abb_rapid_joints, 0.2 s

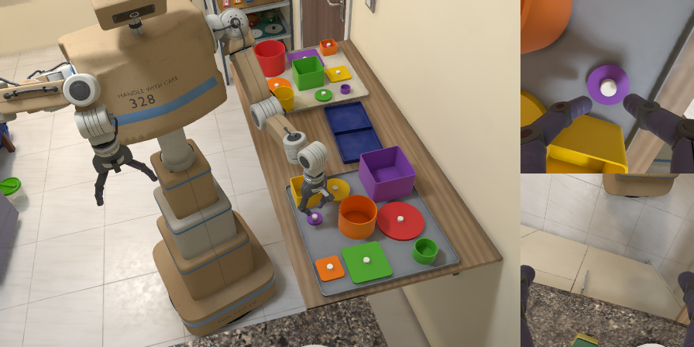R joints 127 27 -103 109 -84 32 80, 352 -209 1242, 0 0 -100, 0 100 0, 126, tips 0 -74 146, 0 74 147. L joints 36 1 -5 67 14 -102 86, 492 282 960, 2 1 -100, 11 -99 0, 28, tips 0 23 146, 0 -21 146. Torso joints 669. Base. Camera 1208 -198 2095, -62 27 -74, 48 87 -9
T_ROB_R: MoveAbsJ [127.2,27.4,-103.1,109.5,-83.6,32.2,80.1], vmax, fine, tool0;
T_ROB_R: g_MoveTo 126.1;
T_ROB_R: Set_thumb [0.0,-74.4,146.1];
T_ROB_R: Set_index [0.0,73.6,146.7];
T_ROB_L: MoveAbsJ [36.2,0.6,-4.7,67.0,14.4,-101.7,85.9], vmax, fine, tool0;
T_ROB_L: g_MoveTo 27.5;
T_ROB_L: Set_thumb [0.0,22.7,145.9];
T_ROB_L: Set_index [0.0,-21.4,146.1];
Set_torso [669.4];
Set_base [0.0,0.0,0.0];

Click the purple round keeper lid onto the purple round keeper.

T_ROB_L: MoveAbsJ [36.1,0.2,-4.4,64.8,14.4,-99.4,85.7], vmax, fine, tool0;
T_ROB_L: g_MoveTo 23.4;
T_ROB_L: Set_thumb [0.0,19.7,145.4];
T_ROB_L: Set_index [0.0,-17.9,145.6];
Set_base [0.1,0.0,0.0];
